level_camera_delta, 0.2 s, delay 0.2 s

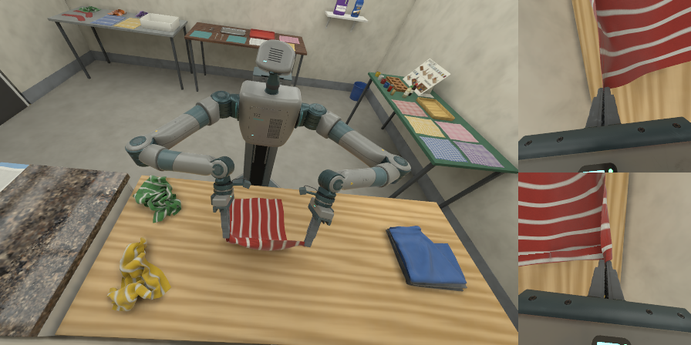R -48 719 274, 10 79 -61, -13 -59 -79, 3. L 267 724 254, -18 79 -58, 5 60 80, 2. Base. Camera 1752, 8 77 63, 99 -11 0

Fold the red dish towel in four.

R487537460510500499503 L486535460509500499498 B500500500
